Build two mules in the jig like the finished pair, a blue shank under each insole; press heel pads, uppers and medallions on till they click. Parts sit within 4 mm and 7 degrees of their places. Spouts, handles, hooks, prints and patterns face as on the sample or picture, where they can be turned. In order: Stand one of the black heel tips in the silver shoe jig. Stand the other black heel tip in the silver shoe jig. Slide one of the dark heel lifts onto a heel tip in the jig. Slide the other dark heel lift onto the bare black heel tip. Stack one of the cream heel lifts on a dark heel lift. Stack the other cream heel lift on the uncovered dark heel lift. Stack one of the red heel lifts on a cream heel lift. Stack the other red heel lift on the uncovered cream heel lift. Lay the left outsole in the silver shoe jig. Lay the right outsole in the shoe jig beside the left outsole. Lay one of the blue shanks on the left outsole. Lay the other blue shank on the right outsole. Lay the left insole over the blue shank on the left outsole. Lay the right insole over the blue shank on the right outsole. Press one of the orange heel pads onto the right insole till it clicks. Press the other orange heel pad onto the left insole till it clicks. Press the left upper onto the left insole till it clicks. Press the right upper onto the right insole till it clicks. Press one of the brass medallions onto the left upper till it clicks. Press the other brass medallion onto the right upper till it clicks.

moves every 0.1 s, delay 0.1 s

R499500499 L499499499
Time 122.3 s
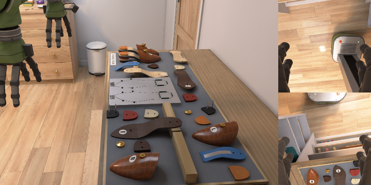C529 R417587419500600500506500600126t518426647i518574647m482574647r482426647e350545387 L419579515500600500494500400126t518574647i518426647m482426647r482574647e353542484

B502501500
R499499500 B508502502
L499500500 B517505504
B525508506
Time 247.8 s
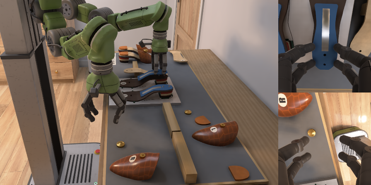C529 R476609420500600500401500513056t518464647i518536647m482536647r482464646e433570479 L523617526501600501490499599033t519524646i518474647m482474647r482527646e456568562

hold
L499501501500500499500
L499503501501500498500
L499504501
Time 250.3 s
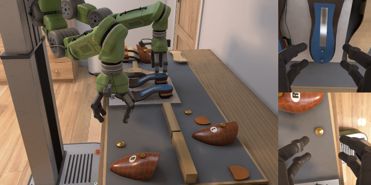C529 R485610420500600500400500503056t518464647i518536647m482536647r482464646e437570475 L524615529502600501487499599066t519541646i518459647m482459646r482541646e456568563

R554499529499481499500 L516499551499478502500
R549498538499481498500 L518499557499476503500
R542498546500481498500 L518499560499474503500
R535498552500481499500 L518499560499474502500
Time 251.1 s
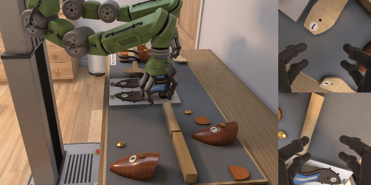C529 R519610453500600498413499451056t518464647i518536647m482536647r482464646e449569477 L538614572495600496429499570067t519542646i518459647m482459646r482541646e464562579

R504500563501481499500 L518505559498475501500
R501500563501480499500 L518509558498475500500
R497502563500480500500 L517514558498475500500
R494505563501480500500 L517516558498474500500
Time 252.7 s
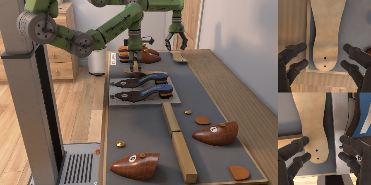C529 R496622549503600499503499400056t518464647i518536647m482536647r482464646e441577496 L557627634503599483401500484067t519542646i518459647m482459646r482541646e486550613

R496500504
hold
hold
hold
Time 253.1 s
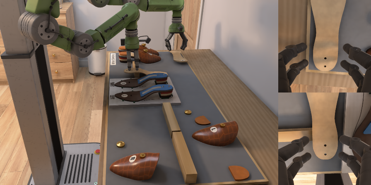C529 R493622552504600500508499400056t518464647i518536647m482536647r482464646e441578496 L557627634503599483401500484067t519542646i518459647m482459646r482541646e486551613

L498499499
hold
R499499498
hold
hold
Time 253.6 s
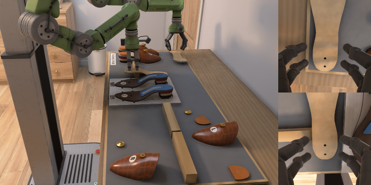C529 R493622552503600500507500400056t518464647i518536647m482536647r482464646e441578496 L557627634503599483401500484067t519542646i518459647m482459646r482541646e486551612

hold
R500506499
R500511499
R499511499
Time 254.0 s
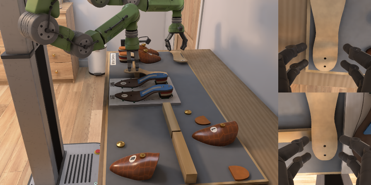C529 R493624552503600500507500400056t518464647i518536647m482536647r482464646e441578496 L557627634503599483401500484067t519542646i518459647m482459646r482541646e486551612

R499507499501500500500
R499504499
hold
hold
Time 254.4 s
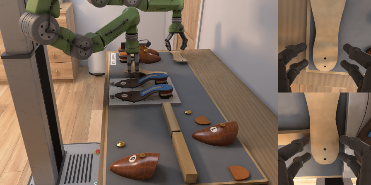C529 R493627552503600501507500400056t518464647i518536647m482536647r482464646e440580496 L557627634503599483401500484067t519542646i518459647m482459646r482541646e486551612

Rt500503500i500497500m500497500r500503500
Rt500508500i500491500m500491500r500508500
Rt500512500i500488500m500488500r500512500
Rt500502500i500499500m500499500r500501500
Rt500503499i500493498m500495498r500505499
Rt500502499i500493498m500494498r500506498
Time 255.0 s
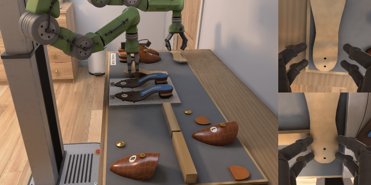C529 R494626552503600501507500400042t518472647i518530647m482529647r482471647e440580496 L557627634503599483401500484067t519542646i518459647m482459646r482541646e486551612

Rt500509498i500486497m500487497r500513497
Rt500509498i500486497m500486497r500515497
Rt500509498i500485497m500485496r500516496
Ri500484496m500483495r500518495
Rt500511497i500483496m500482495r500519495
Ri500481495m500481494r500520494
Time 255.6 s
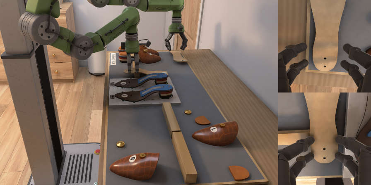C529 R494626552503600501507500400038t518474646i518528646m482528647r482470647e440580496 L557627634503599483401500484067t519542646i518459647m482459646r482541646e486551612

R499499499t500512497i500480495m500479494r500522494
R499496499t500513496i500479494m500478493r500523493
R499487499
R500477498500502500500 Le500505500
R502469494500508500500
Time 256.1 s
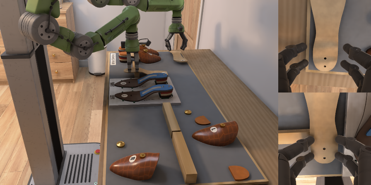C529 R494624552503600500507500400037t518474646i518528647m482528647r482470647e440579496 L557627634503599483401500484067t519542646i518459647m482459646r482541646e486551613

R505465489500516500500
R509468482500527501500
R512474476500537501500
R514484472500544502500
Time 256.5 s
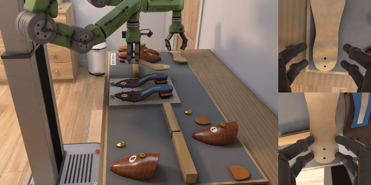C529 R496611548503600500485501401037t518474646i518528647m482528647r482470647e442573496 L557627634503599483401500484067t519542646i518459647m482459646r482541646e486552612

R515492470501546502500
R516497470501546501500
R516499470500546501500e503498494
R515499470500547501500e503497494
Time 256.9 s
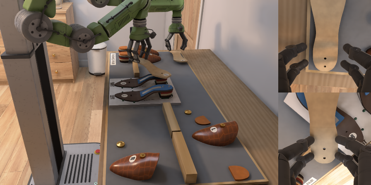C529 R502607536500600501428501430037t519474646i518528647m482528647r482470647e443572494 L557627634503599483401500484067t519542646i518459647m482459646r482541646e486552612

R515500470501547500500e502499494
R515502470501546500500e503501494
R515502470501546500500e503500494
R515504470500547500500e502502495
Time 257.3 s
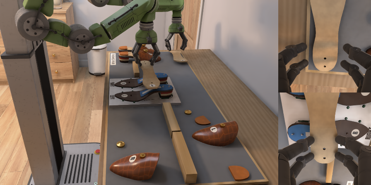C529 R509607524500600502400500490037t519474646i518528647m482528647r482470647e444571491 L557627634503599483401500484067t519542646i518459647m482459646r482541646e486552612

R515507470500547499500e502504495
R515510470500546499500e502504495
R515512470501546499500
R515512470501547499500
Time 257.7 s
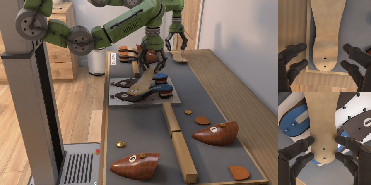C529 R516610512502600503416500554037t519474646i518528647m482528647r482470647e445572489 L557627634503599483401500484067t519542646i518459647m482459646r482541646e486552612

R515511471500546498500
R513510474499542498500
R511507478500536499500
R507504485500524499500
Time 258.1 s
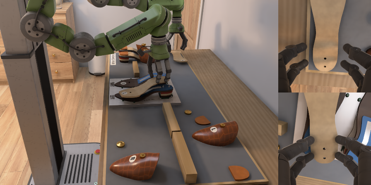C529 R523615501505600502466500594037t519474646i518528647m482528647r482470647e448578487 L557627634503599483401500484067t519542646i518459647m482459646r482541646e486552612

R503502491500513499500
hold
R500499499499501500500
hold
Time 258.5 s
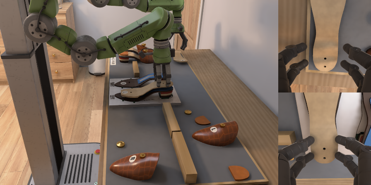C529 R525616496506600501490500599037t519474646i518528647m482528647r482470647e449580486 L557627634503599483401500484067t519542646i518459647m482459646r482541646e486552612

hold
R499501500500500501500
R500503500500500502500
R500504500
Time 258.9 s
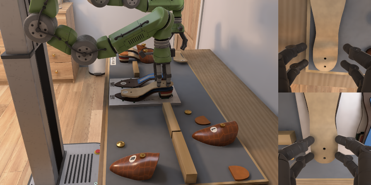C529 R525617496506600500490501599037t519474646i518528647m482528647r482470647e450580487 L557627634503599483401500484067t519542646i518459647m482459646r482541646e486552612

R499504500
R499505499e500499500
R499506499
R499505500
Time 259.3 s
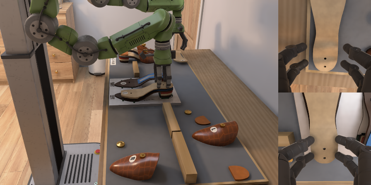C529 R526619497504600500490501599037t519474646i518528647m482528647r482470647e450580487 L557627634503599483401500484067t519542646i518459647m482459646r482541646e486552612

R499502500
hold
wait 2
L498505499
Rt500508498i500486496m500485496r500516496 L498512498500499500500
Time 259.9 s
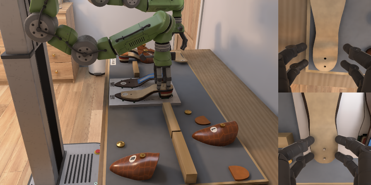C529 R525620497504600500490501599037t519474646i518528647m482528647r482470647e450580487 L557627634503599483401500484067t519542646i518459647m482459646r482541646e486551612

Rt500498500i500498499m500497499r500504499 L498513498
Rt500491500i500507500m500506500r500495500 L498509499
Rt500490500i500509500m500508500r500494500 L498505499
Rt500490500i500510500m500509500r500494500 L499502499
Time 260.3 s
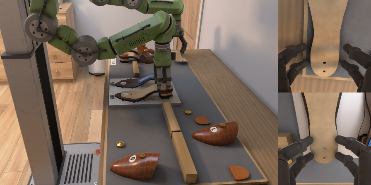C529 R526620497504600500490501599044t519469646i518529646m482530646r482469647e450580487 L557633634502599483401500483067t519542646i518459647m482459646r482541646e486553613

Rt500496500i500505500m500504500 L499500499
Rt500499500i500501500r500499500
Rt500501500 L498499499
Lt500494500i500506500m500506500r500494500
Lt500489500i500511500m500511500r500489500
Lt500488500i500512500m500512500r500488500
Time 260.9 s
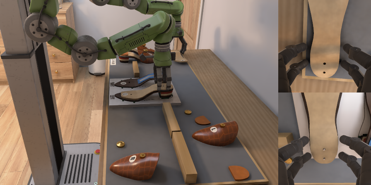C529 R525620497504600500490501599056t519464646i518536646m482536646r482464647e450581487 L557633634503599483401500483065t519541646i518460647m482460646r482541646e486553613

Lt500488500i500512500m500512500r500488500
Lt500498499i500504499m500508499r500493499
Lt500493498i500512497m500516497r500486497
Lt500488496i500519494m500523493r500479494
Li500518495m500522494
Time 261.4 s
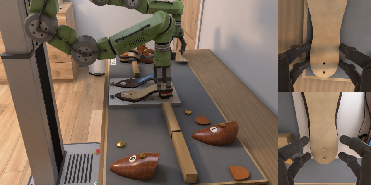C529 R525620497504600500490501599056t519464646i518536646m482536646r482464647e450581487 L557633634503599483401500483049t519533647i518468647m482465647r482534647e486553613

Li500517496
Li500516496
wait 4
L498498498
hold
hold
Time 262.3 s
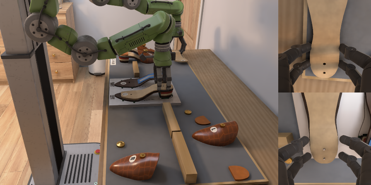C529 R526620497504600500490501599056t519464646i518536646m482536646r482464647e450581487 L557633633503599483401500483047t519532646i518469646m482466646r482534647e486553613

hold
R499494499 L497493495500502500500e497506497
R499488498t500502500i500497500m500497500r500503500e502498500 L495487490501504500500e494507492
R498477493500502500500t500505500i500495500m500495500r500505500 L491475477501510500500
R498469485500505501500r500505500 L487465462502516500500
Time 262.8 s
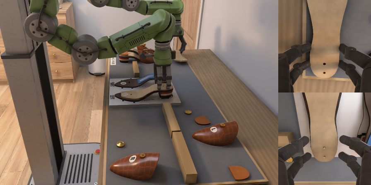C529 R525618497504600500490501599055t519464646i518535646m482535646r482465647e450580487 L556631632502599484401500486047t519532646i518469646m482466646r482534647e485555611

R497473469500511501500t500505500i500495500m500495500r500505500 L482461450503521500500
R495483454500516501500t500505500i500495500m500495500r500505500 L479464442503524500500
R493492443500520501500t500501500i500498500m500497500r500503500 L478476439503526500500
R491497439500522501500t500506499i500491498m500491498r500510498 L478488439503527500500
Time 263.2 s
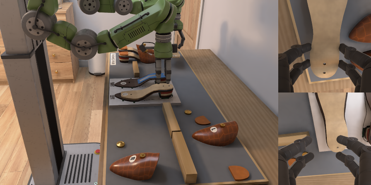C529 R525608485503600499504501600043t519470646i518530646m482530647r482471647e451574484 L550617613499599488401501513047t519532646i518469646m482466646r482534647e476558599

R488499438500522501500t500501500i500498500m500498500r500503500 L478496439503527500500
R484500439500522501500t500507499i500491498m500491498r500509498 L479499439503526500500
R479500441500523500500t500499501i500502501m500503501r500496501 L478500440502526500500
R476501442499523500500 L478500440502527499500
